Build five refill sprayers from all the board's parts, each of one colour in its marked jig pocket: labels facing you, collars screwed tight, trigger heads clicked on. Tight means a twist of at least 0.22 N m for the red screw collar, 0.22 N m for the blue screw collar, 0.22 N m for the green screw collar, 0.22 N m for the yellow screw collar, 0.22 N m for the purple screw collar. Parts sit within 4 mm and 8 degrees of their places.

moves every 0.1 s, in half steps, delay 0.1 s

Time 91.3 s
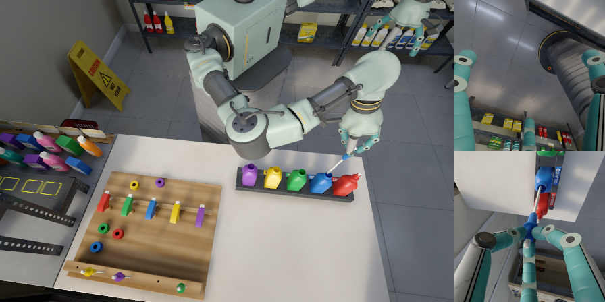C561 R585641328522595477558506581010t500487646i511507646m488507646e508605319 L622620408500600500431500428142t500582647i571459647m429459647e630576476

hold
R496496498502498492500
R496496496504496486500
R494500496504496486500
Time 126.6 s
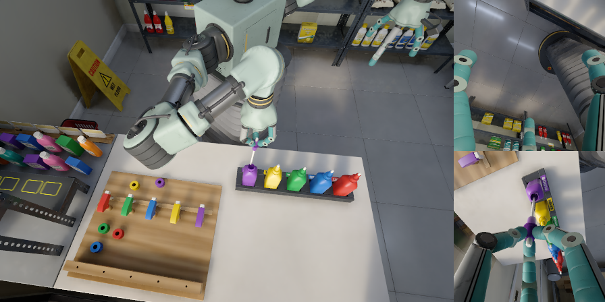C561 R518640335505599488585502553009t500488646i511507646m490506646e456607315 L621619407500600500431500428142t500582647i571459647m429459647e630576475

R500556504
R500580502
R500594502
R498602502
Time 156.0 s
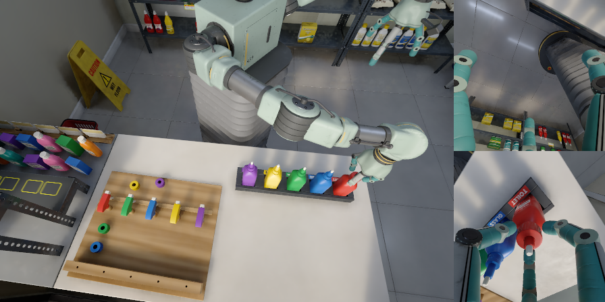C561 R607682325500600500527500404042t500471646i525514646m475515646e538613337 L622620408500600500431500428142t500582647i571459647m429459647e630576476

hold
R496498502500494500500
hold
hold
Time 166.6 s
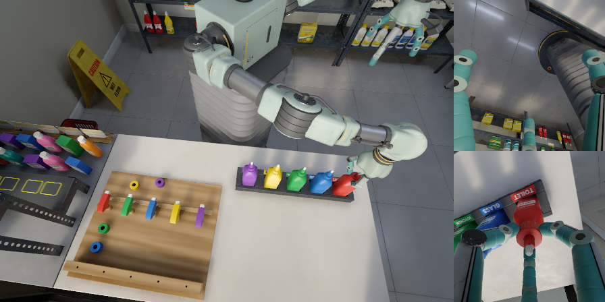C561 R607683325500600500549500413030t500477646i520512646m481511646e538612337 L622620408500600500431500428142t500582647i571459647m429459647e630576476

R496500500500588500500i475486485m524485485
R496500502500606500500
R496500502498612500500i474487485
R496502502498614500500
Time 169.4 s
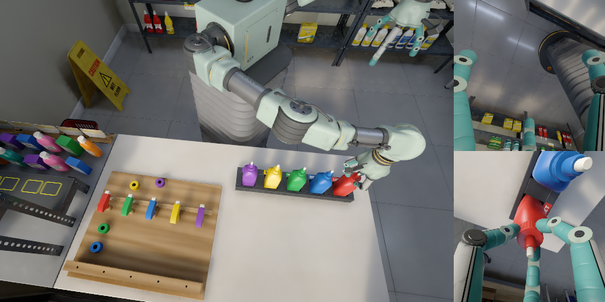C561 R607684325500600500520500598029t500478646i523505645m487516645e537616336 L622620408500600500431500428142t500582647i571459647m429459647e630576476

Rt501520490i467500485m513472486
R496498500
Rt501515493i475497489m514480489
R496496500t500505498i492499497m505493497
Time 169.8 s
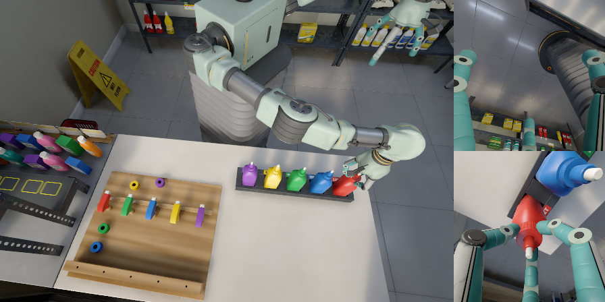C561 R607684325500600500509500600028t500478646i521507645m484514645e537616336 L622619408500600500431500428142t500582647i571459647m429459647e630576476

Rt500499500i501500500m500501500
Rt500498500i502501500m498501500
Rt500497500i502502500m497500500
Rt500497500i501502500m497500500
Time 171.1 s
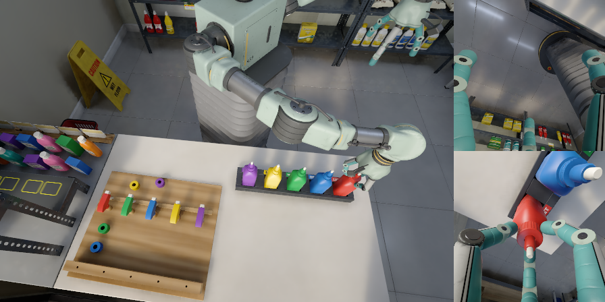C561 R607683325500600500510500599035t500474647i522512647m479513647e537615336 L622620408500600500431500428142t500582647i571459647m429459647e630576476

Rt500504498i493496497m506496497
Rt500508496i488494494m512493494
R496498502500494500500t500511495i485492493m514492493
R496498502500484500500t500510496
R494498502500474500500t500507497i489494495m510494495
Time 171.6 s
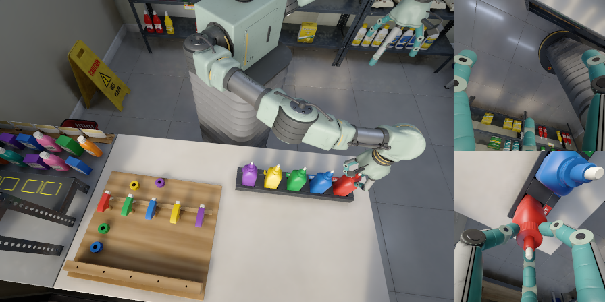C561 R607684325500600500509500600030t500477645i520511646m481511646e537616336 L622620408500600500431500428142t500582647i571459647m429459647e630576476

R494496500500470500500t500507498i490495496m510495496
R494496500500472500500
hold
R496498502
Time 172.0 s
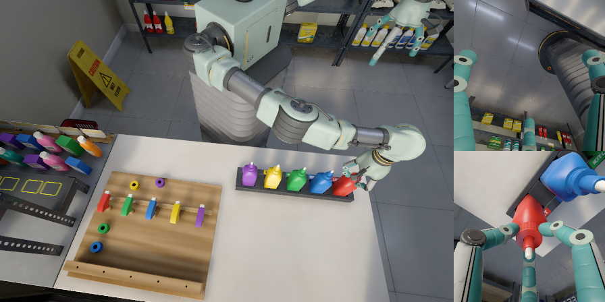C561 R607684324500600500493500600030t500477646i520511646m480511646e537615336 L622620408500600500431500428142t500582647i571459647m429459647e630576476

hold
hold
Rt500505498i493495497m508496497
R496496502t500502499i497498499m503499499
Rt500499500i501500500m499500500
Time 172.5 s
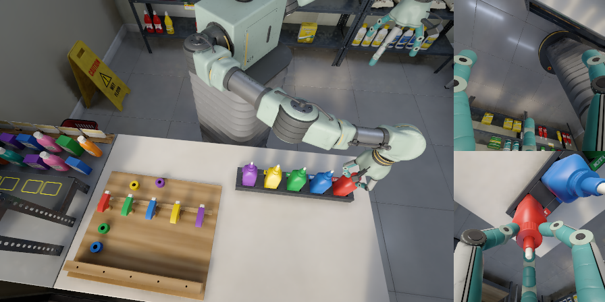C561 R607684325500600500491500600031t500476646i520511646m480511646e537615336 L622620408500600500431500428142t500582647i571459647m429459647e630576476

Rt500498500i502501500m498501500
Rt500497500i503502500m497502500
R496490502t500496500i503502500m497502500
R494466502t500492500i507505500m492505500
R494434502t500493500i507504500
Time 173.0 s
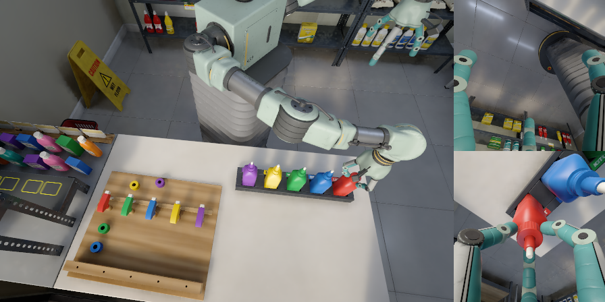C561 R607683325500600500491500600038t500473646i523513646m477513646e537615336 L622620408500600500431500428142t500582647i571459647m429459647e630576476

R494406502t500495500
R496390502
R496392502i501501500
R496406502t500499500
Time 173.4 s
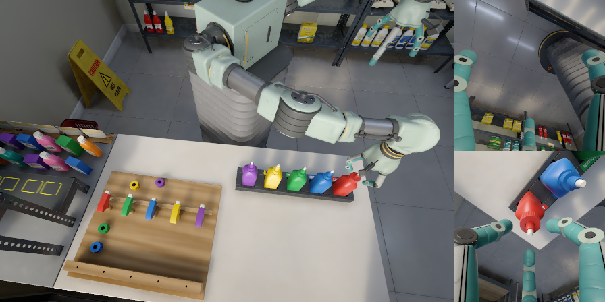C561 R607671325500600500491500600053t500466646i530517646m470517646e537607336 L622620408500600500431500428142t500582647i571459647m429459647e630576476

R494438502
R494468502
hold
hold
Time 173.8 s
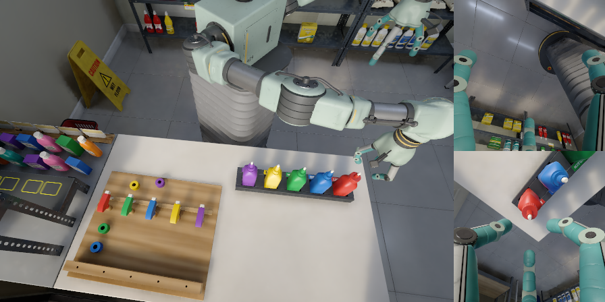C561 R607659325500600500491500600054t500465646i530517646m470517646e537600338 L622620408500600500431500428142t500582647i571459647m429459647e630576476

hold
R496496502
hold
hold
B496497500
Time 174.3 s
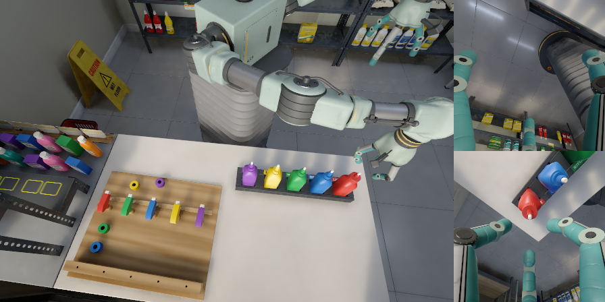C561 R607659325500600500491500600054t500465646i530517646m470517646e537600339 L622620408500600500431500428142t500582647i571459647m429459647e630576476

B486490500
B475481500
B468475500
B469476500
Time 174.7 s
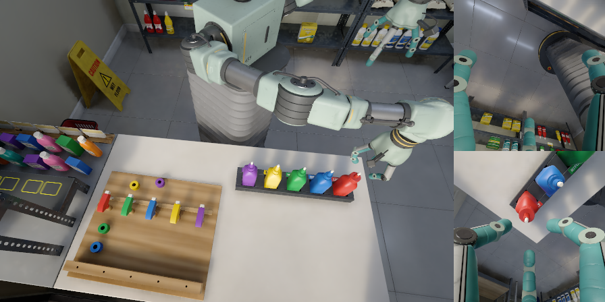C561 R603660325499600500491500600054t500465646i530517646m470517646e530600339 L618621408499600500431499428142t500582647i571459647m429459647e624576477

B478483500
R502504502
hold
hold
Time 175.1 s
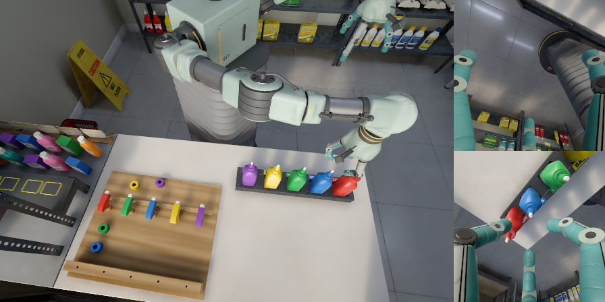C561 R585657327502600500492500600054t500465646i530517646m470517646e519600341 L599618410502600500431501428142t500582647i571459647m429459647e612576477

hold
R490492502
hold
hold
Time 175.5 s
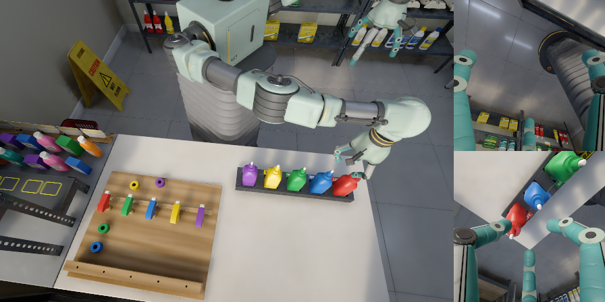C561 R592660327499600500491500600054t500465646i530517646m470517646e520600340 L607621409499600500431500428142t500582647i571459647m429459647e613576478

hold
hold
hold
hold
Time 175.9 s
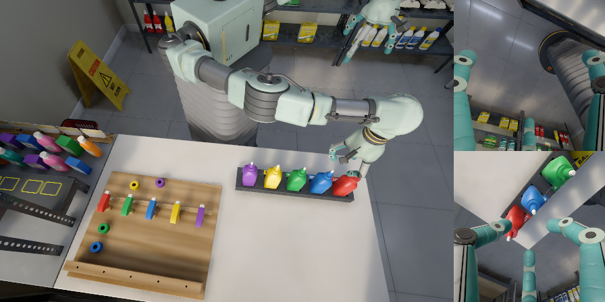C561 R588659327500600500491500600054t500465646i530517646m470517646e520600341 L603619410500600500431500428142t500582647i571459647m429459647e613576478

hold
hold
R456502493500498500500t500494500i505503500m494503500 L490496502
R420512483500496500500
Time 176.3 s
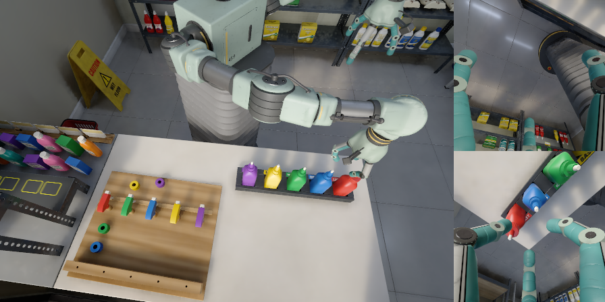C561 R590659327500600500491500600054t500465646i530517646m470517646e520600340 L605620409500600500431500428142t500582647i571459647m429459647e613576478

R378526470500492500500
R353532462500490500500
R333534458500488502500
R325534458500488502500 L496496500
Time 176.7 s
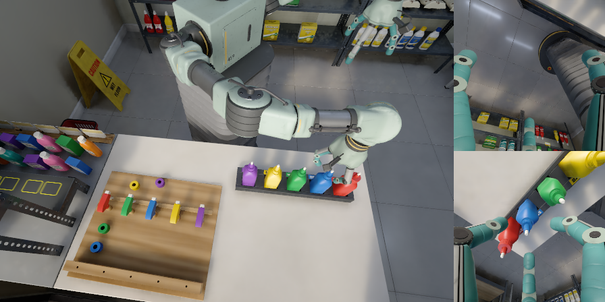C561 R575662323500600500488500599065t500459646i535520646m464520646e504600328 L604620410500600500431500428142t500582647i571459647m429459647e613576478

R323534459500488502500
R323536459500488502500
R325536460500488502500
R325536460500488502500
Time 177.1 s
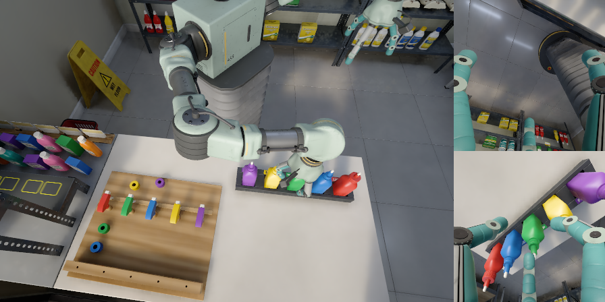C561 R547668315499600499481501598066t500459646i535520646m464520646e476602317 L604620409500600500431500428142t500582647i571459647m429459647e613576478

R327536458500488502500
R327536458500488502500
R327536458498488502500
R325536460498488502500
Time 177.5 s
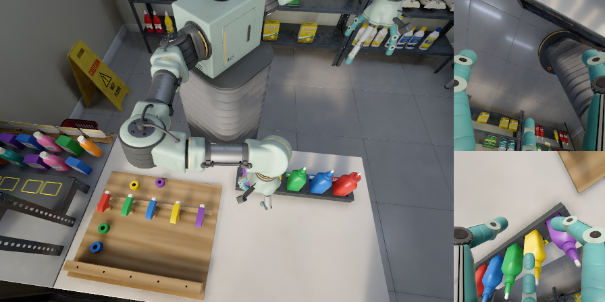C561 R518675308499600499474501597066t500459646i535520646m464520646e449606315 L604620409500600500431500428142t500582647i571459647m429459647e613576478

R327534460498488502500
R327534460498488504500
R327534462500488504500
R327536460500490502500
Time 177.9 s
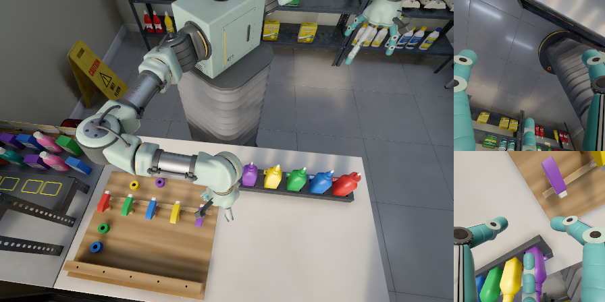C561 R490681301499600498468502595066t500459646i535520646m464520646e423612321 L604620409500600500431500428142t500582647i571459647m429459647e613576478

R327536460498490502500
R327536460498488502500
R327534460498488502500
R327534460498488502500
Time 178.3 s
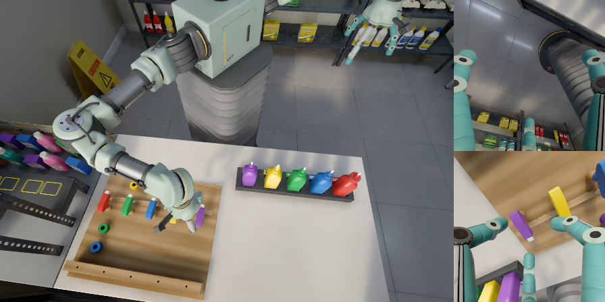C561 R461687294498600497462502593066t500459646i535520646m464520646e403619332 L604620409500600500431500428142t500582647i571459647m429459647e613576477

R327534460498488502500e437536563
R327536460498488502500e447534557
R329536460498488502500
R329536460496488502500
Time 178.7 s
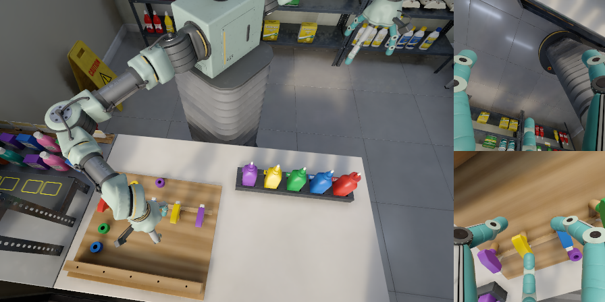C561 R433693286498600497456502590066t500459646i535520646m464520646e390625343 L604620409500600500431500428142t500582647i571459647m429459647e613576477

R327534460496488502500
R329534460496488502500e492506510
R333532460498488502500e508506490
R344530464498488502500e518504478
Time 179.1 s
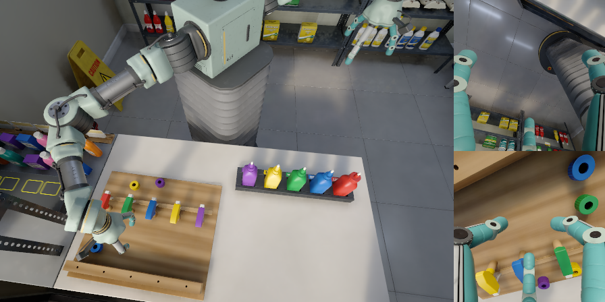C561 R405700279498600495450503587066t500459646i535520646m464520646e386628349 L604620409500600500431500428142t500582647i571459647m429459647e613576477

R370522468498490502500e528500466
R400516477e530494466
R438506487e524492470
R470500496498498502500
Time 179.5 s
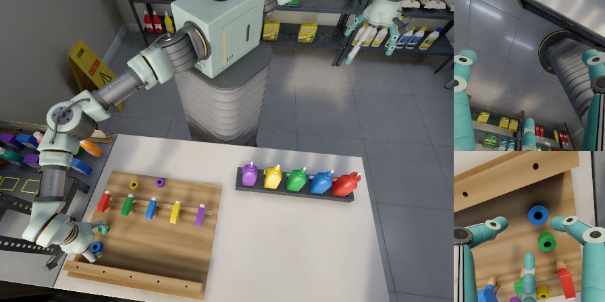C561 R381705273498600495445503584066t500459646i535520646m464520646e390628343 L604620409500600500431500428142t500582647i571459647m429459647e613576477

hold
hold
R500496504
hold
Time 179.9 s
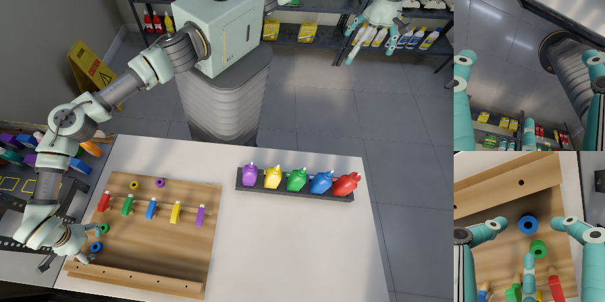C561 R378706272497600494444503583066t500459646i535520646m464520646e391627343 L604620409500600500431500428142t500582647i571459647m429459647e613576478

hold
R504516502t500508500i493496500m507496500e506510492 Le494506494
R506534504t500511500i490494500m510495500e514506480
R504548504502500500500t500511500i490494500m510495500
R502546502t500511500i490494500m510494500
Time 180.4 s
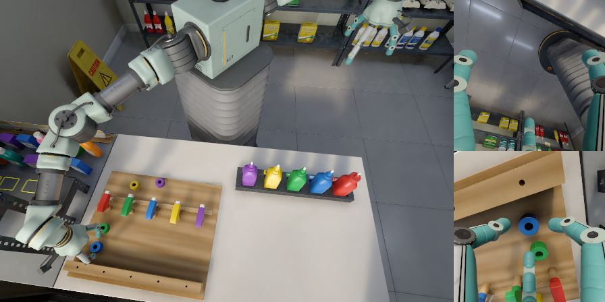C561 R379708272497600494444503583054t500465646i530518646m469518646e391628342 L604620409500600500431500428142t500582647i571459647m429459647e613577477

R500536500m507496500
R498526502t500504499i494497498m506497498
R498514504t500502500i498499500m502499500
Rt500502499i497498499m503498499
